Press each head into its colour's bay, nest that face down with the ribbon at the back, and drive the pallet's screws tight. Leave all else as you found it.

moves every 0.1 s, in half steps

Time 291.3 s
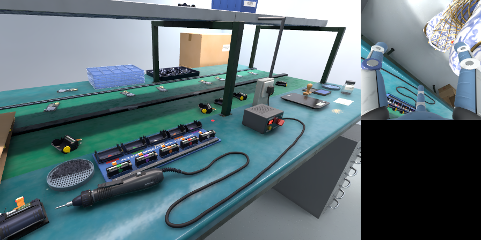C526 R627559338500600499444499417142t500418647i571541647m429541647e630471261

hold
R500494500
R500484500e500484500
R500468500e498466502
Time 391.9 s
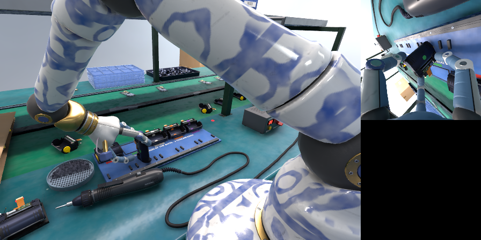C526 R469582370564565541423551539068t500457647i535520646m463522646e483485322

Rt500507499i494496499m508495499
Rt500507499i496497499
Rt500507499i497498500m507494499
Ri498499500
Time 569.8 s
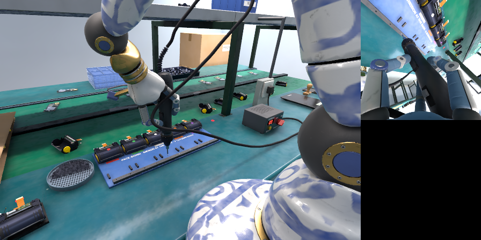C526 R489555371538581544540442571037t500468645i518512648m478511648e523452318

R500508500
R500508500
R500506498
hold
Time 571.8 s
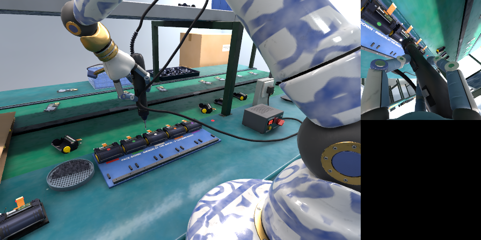C526 R466549400540580545538441571037t500468645i518512648m478511648e507466333

R495504508
R498500502
hold
R500496498
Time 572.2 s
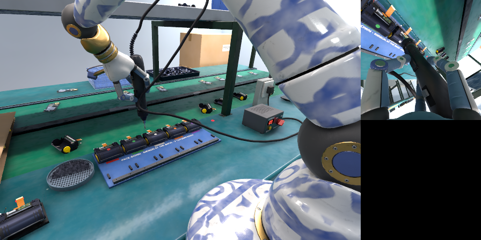C526 R466549400539580546538440571037t500468645i518512648m478511648e506467334

hold
hold
hold
hold
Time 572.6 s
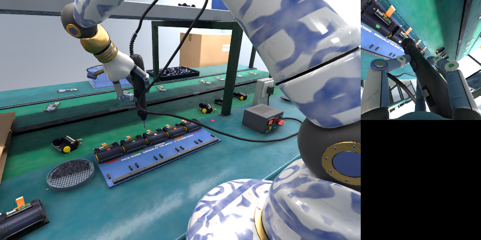C526 R466549400539580546538440571037t500468645i518512648m478511648e506467334

hold
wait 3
Ri486490492m517492492
R500494500t500506499i487491493m516493493
Ri488491494m515494494
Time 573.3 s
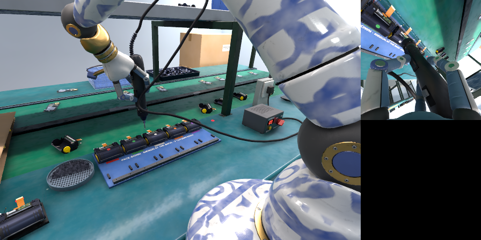C526 R466549400539580546538440571037t500468645i519513648m478511648e506467334

Rt500505499m514494494
R500494498i489492494m513494494
hold
Rt500505499m512494494
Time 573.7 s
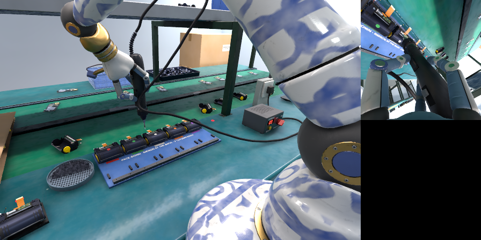C526 R466548400539580546538440571038t500467646i519513648m478511648e506467334

Ri489492495
hold
Rm512494495
hold
hold
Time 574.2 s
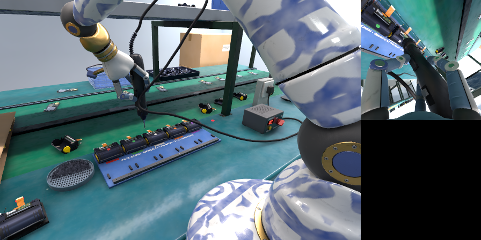C526 R466549400539580546538440571038t500466646i519512648m478511649e506467334

R498494494496498504500
R495494488495494508500
R491498485494492506500
R487504483496494504500e508496501
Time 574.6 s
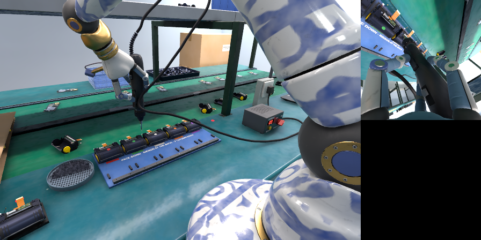C526 R464549398534583545538445574038t500466646i519512648m478511649e508465333

R485506485498494502500
R491506491500496500500t500505500i489493495m511494495
R495502492
hold
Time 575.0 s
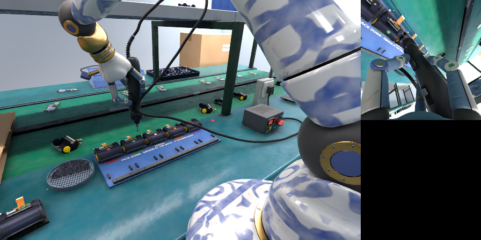C526 R462550396532583545537445575039t500466646i520512648m478511649e508465333

hold
hold
Rt500507498i490496496
hold
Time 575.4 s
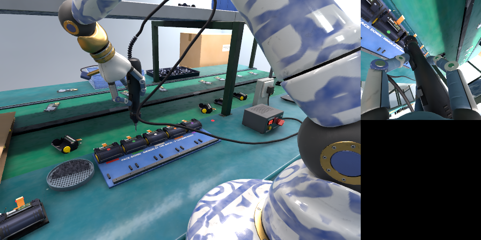C526 R462550396532583545537445575039t500465647i519511648m477509649e508465333

hold
hold
hold
hold
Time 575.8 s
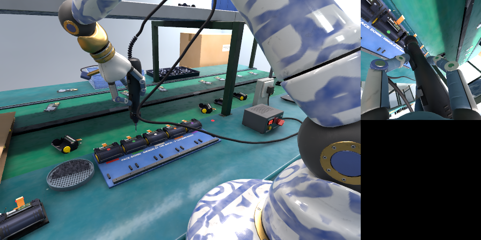C526 R462550396532583545537445575039t500465647i519512648m477509649e508465333

hold
hold
hold
hold
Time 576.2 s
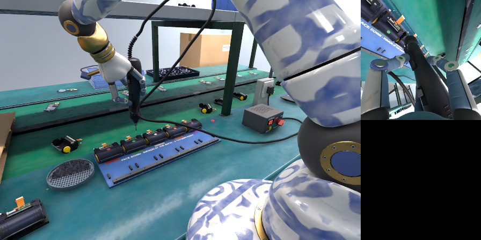C526 R462550396532583545537445575039t500465647i519512648m477509649e508465333

hold
hold
hold
hold
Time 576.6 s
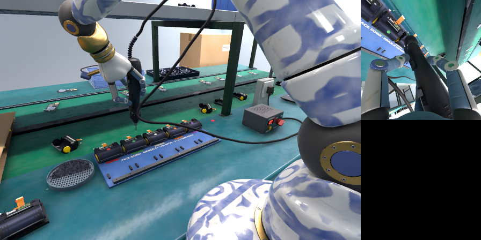C526 R462550396532583545537445575039t500465647i519512648m477509649e508465333

hold
Ri491495496m513497495
hold
hold
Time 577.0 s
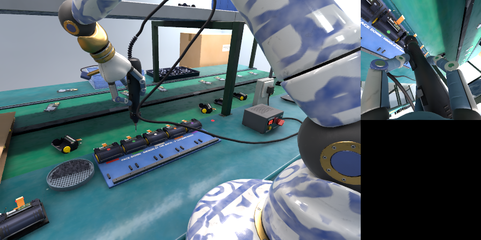C526 R462550396532583545537445575039t500465647i519511648m477510649e508465333

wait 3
Rt500510497i487493494m516494493
Rt500512497i485492493m518493492
hold
hold
Rt500511497i485491493
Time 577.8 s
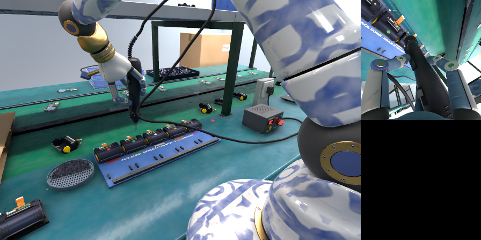C526 R462550396532583545537445575038t500466646i519512648m477510649e508465333

hold
hold
hold
hold
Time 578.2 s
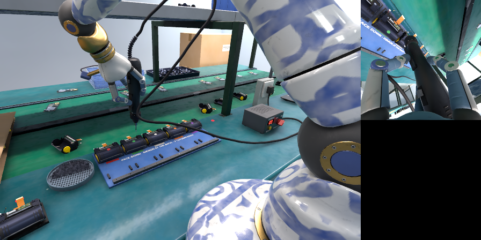C526 R462550396532583545537445575038t500466646i519512648m477510649e508465333

hold
hold
R492496505498500496500
R485496511494502494500
R481496513494502494500i485492493m519494492
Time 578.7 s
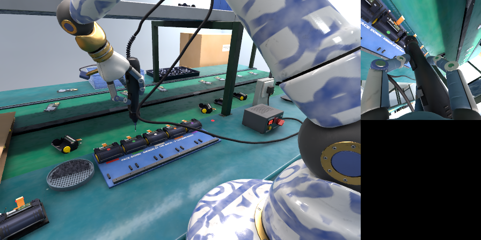C526 R461550397533583544536445576038t500466646i519512648m477510649e507467335

R483496513494502494500
R483494511494502494500
R483496511494502494500
R485496509494502494500
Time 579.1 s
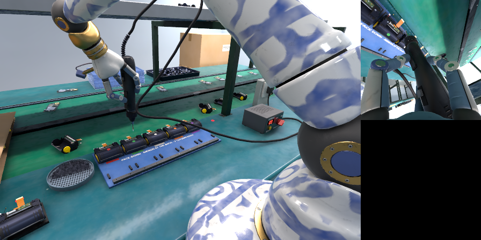C526 R457550400538584538536449578038t500466646i519512648m477510649e502473338

R488496507496502496500
R492496505498502496500
hold
hold
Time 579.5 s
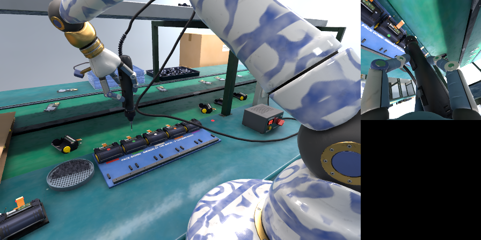C526 R455550401540584536536450579038t500466646i519512648m477510649e499477340

hold
hold
hold
hold
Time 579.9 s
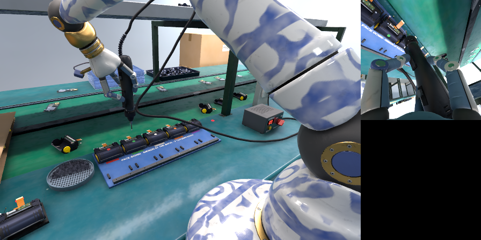C526 R455550401540584536536450579038t500466646i519512648m477510649e500477340

R500496500500500500500
hold
R506498496
R515498487500502500500
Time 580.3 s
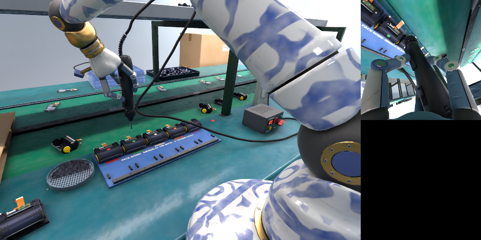C526 R456550401539585536536450579038t500466646i519512648m477510649e500476340

R523498482500504500500
R523498482
R519500485500502500500
R517500485500502498500
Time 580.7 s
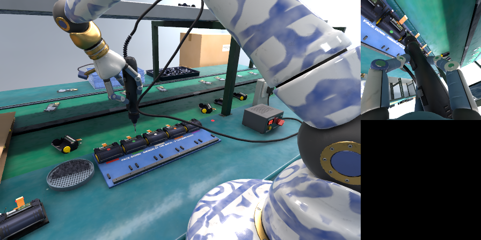C526 R460550398540585535538450578038t500466646i519512648m477510649e503472338

R513500489500502498500
hold
hold
hold
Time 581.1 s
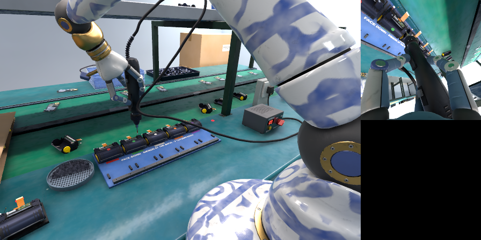C526 R462550396540585535538450578038t500466646i519512648m477510649e504471337

hold
hold
Rt500511496i485493493m519494492
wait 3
R498500498
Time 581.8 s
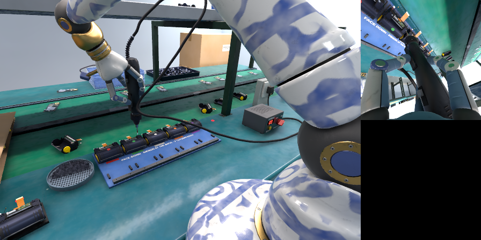C526 R462550396540585535538450578037t500467646i519512648m478510649e504471337

hold
R498500498
R498500498
R500504498
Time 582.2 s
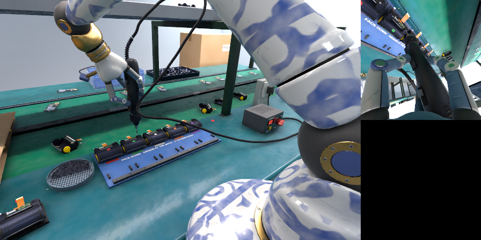C526 R461551396540585535538450578037t500467646i519512648m478510649e504471337

R500508500
hold
R500504500
hold
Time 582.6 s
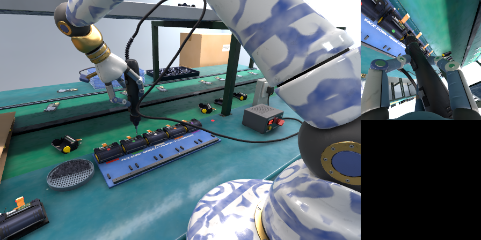C526 R461552396540585535538450578037t500468645i519513648m478511649e503472337

hold
hold
hold
R500496498
R500488498
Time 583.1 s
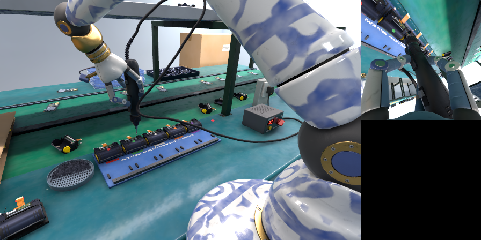C526 R461552396540585535538450578037t500468645i519513648m478511649e503471337

R502488500500502500500
R504490502
hold
R502496500
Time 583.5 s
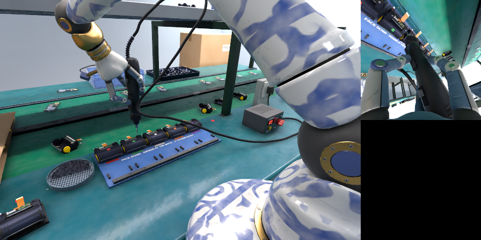C526 R462551396540585534539450577037t500468645i519513648m478511649e504471337

hold
hold
Ri484493493m519494491
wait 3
R500498498
R500500496
hold
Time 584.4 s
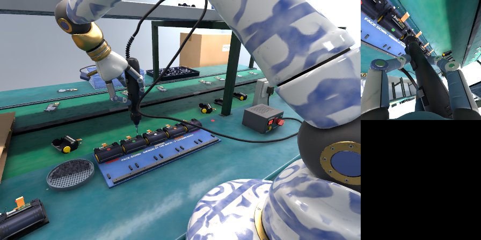C526 R462551396540585534539450577037t500468645i519513648m478511649e504471337

R500500498
R500504500
R500508500
R500504498
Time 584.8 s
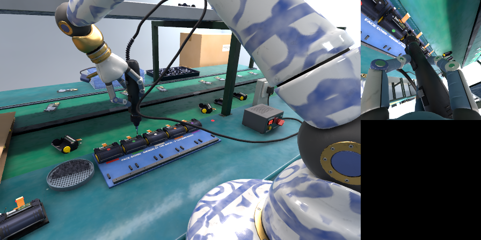C526 R462552396540585534539450577037t500468645i519513648m478511649e504471337

R500500498
hold
hold
hold
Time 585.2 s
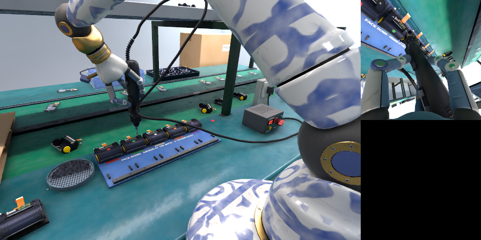C526 R462552396540585535539450577037t500468645i519513648m478511648e503471337

R500504500t500516495i475487487m529489485
R500508500t500525490i465481476m539483474
R500510500t500526488i463479473m541481470
R500510500
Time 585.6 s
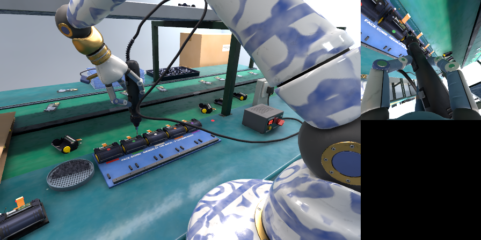C526 R462553396540585535539450577034t500472644i518514647m478511648e503472337

R500510500t500523489i463478473m541481470
R500510498t500522490m541482471
Ri464478473
R500508500
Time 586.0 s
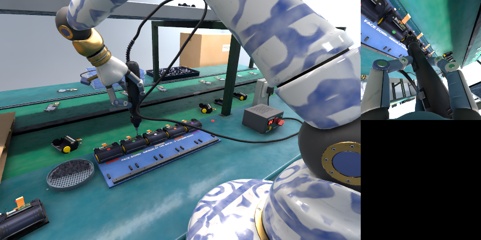C526 R462554396541584535539449577034t500473644i518514647m478511648e503472337

hold
R500508500
hold
Ri464479474m541483471
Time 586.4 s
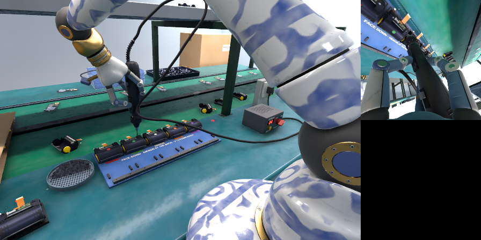C526 R462554396541584535539449577034t500473644i518514647m478511648e503472337

hold
hold
hold
hold
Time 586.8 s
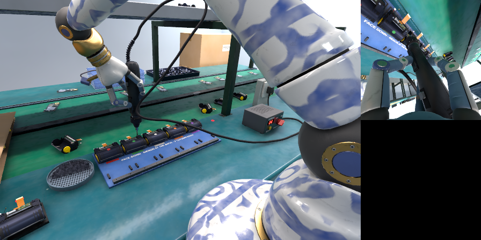C526 R462554396541584535539449577034t500473644i518514647m478512648e503472337

hold
hold
hold
hold
Rt500521491m542484471
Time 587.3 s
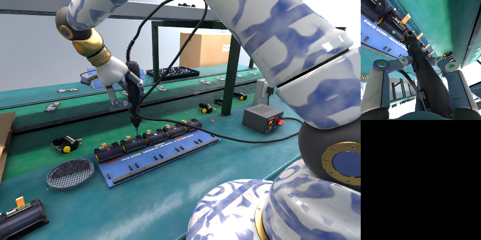C526 R462554396541584535539449577034t500473644i518514647m478512648e503472337

hold
hold
hold
hold
hold
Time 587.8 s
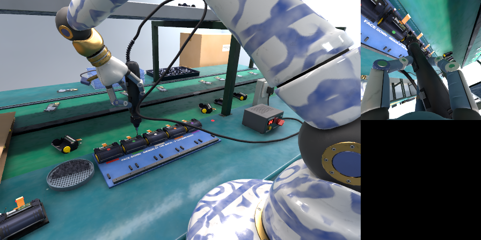C526 R462554396540585535539449577034t500473644i518514647m479512648e503472337

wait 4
Rt500520492m542484470
hold
hold
hold
R500510500
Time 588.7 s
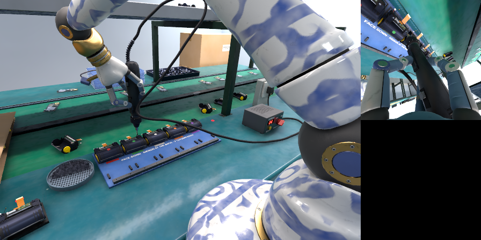C526 R462554396540585535539450577034t500473644i518514647m479512648e503472337

hold
hold
hold
hold
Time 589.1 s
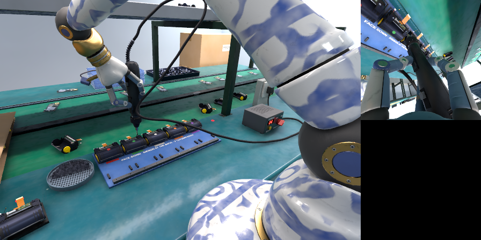C526 R462554396540585535539450577034t500473644i518514647m479512648e503472337

hold
Rt500519492m543484470
hold
R500508500t500516494i465481477m541486473
R500504500t500510497i472485484m535490480
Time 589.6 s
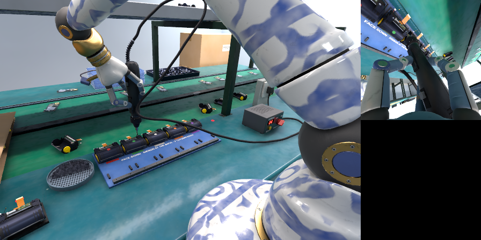C526 R461554396540585535539450577034t500473644i518515647m479513648e503472337

R500500500t500506498i476489488m529493485
R502500500t500503499i479491490m525493488
R502500500t500502499i482492492m521493490
Rt500502500i484492493m519494492
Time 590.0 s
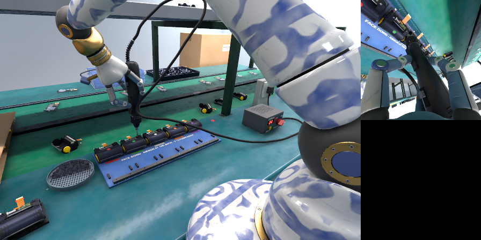C526 R462554396540585534539450577037t500470645i519515648m479513648e503472337

Rt500502500i485492494m517494493
Rt500502500i486493494m516495493
Rt500501500i487493495m515495494
Ri488493495
Rm514495494
hold
Rt500501500i489494495
Ri489494496m514496495
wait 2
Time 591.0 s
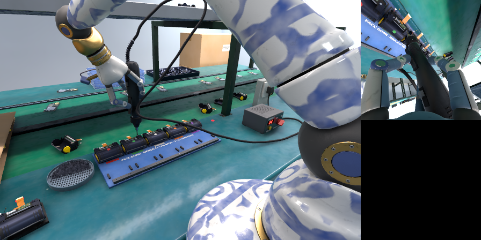C526 R462553396540585534539450577038t500468645i519514648m478512648e503472337

hold
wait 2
R504480498t500503500i486493494m516495493
R511460491t500506499i482491492m520493491
R538462469500504500500m520493491
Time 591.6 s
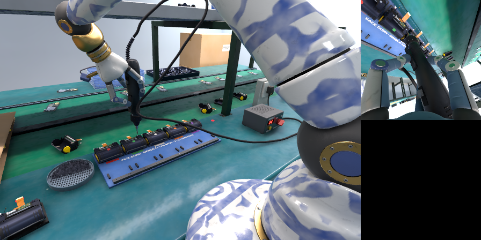C526 R462550395540585534539450577038t500468646i520513648m478512648e505470336

R563482448500506498500t500508498e548448473
R576496439500508498500
R576502441500508498500t500508498i483489492m518491492
R568510445500508498500
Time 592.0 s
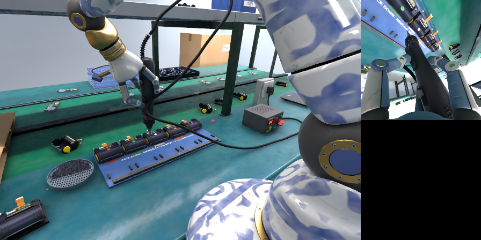C526 R475548385542585533542450576037t500468646i520513648m478511648e515459329

R561516450500508498500
R551520458
R544520465498504500500
R534516474498504500500
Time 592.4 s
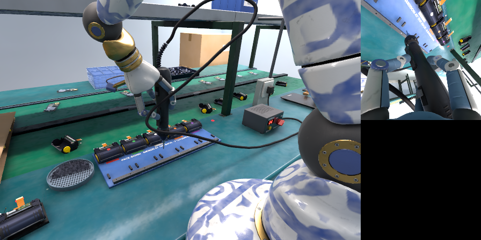C526 R488553375543585532545450574037t500468646i520512648m478510649e521454323

R523508482
R509502491500502498500
hold
hold
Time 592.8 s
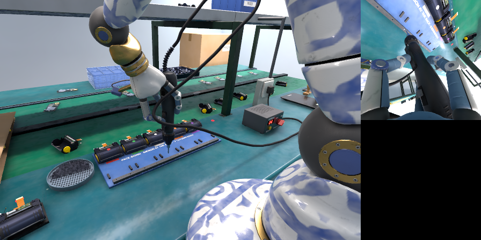C526 R491554372544585531546450573037t500468646i520512648m478510649e522453322

hold
hold
hold
hold
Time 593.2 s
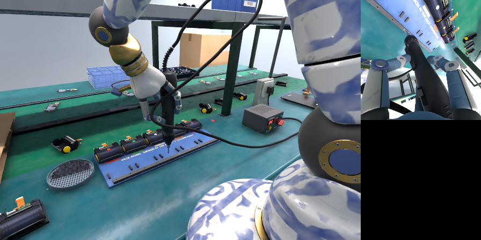C526 R491554372544585531546450573037t500468646i520511648m478510649e522453322

hold
hold
hold
hold
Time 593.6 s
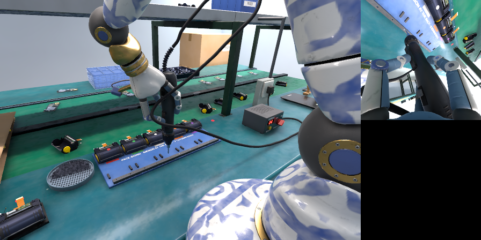C526 R491554372544585531546450573037t500468646i520511648m478510649e522453322

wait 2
R504504494
R505512490
R503512492
R502510498
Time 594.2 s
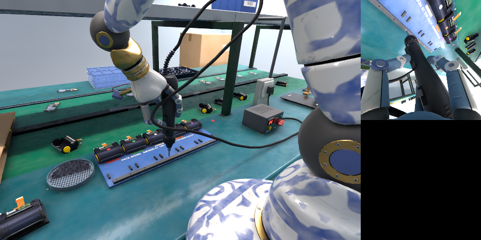C526 R492557371544584531546450573037t500468646i520511648m478510649e522453322

R500508500
R500506500
hold
R500502500
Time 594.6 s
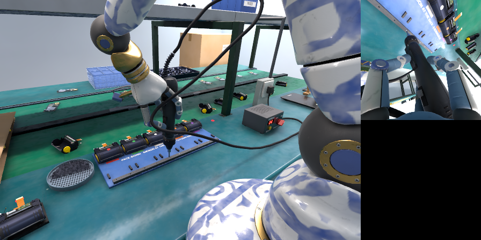C526 R492558371544584531546450573037t500468646i519512648m478510649e521454323

hold
hold
hold
hold
R498486504
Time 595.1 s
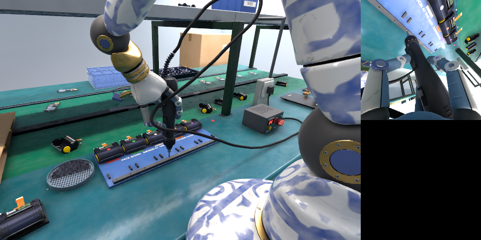C526 R492558371544584531546450573037t500468646i519512648m478510649e521454323

R491470513
R476458534498502498500
R460456553
R449464570498500498500
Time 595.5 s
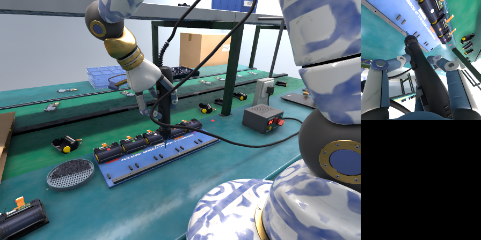C526 R488552376544585529546450573037t500467646i520511648m478510649e520455325

R443472574
R443482576
R445492572502498498500e459552551
R452502563
